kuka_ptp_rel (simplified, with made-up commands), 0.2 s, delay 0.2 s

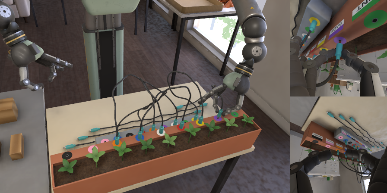R joints 110 82 -106 120 -62 7 -5, 506 -328 243, 35 35 -87, -71 70 0, 25, tips 0 -22 129, 23 100 131, 0 20 130, -23 102 129. L joints 97 41 -119 69 -37 29 -13, 708 241 148, 25 -49 -84, 82 57 -9, 7, tips 0 13 144, 23 -79 145, 0 -11 146, -23 -78 145. Torso joints 750. Base. Camera 1162 -278 711, -70 32 -64, 36 93 7

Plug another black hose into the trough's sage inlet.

R: PTP_REL {A1 -0.03, A2 -0.10, A3 -0.01, A4 -0.09, A5 0.02, A6 0.01, A7 0.01}
R: GRIP(24.9)
L: PTP_REL {A1 -0.52, A2 -0.24, A3 -0.03, A4 -0.57, A5 0.32, A6 0.11, A7 -0.18}
L: GRIP(0.0)
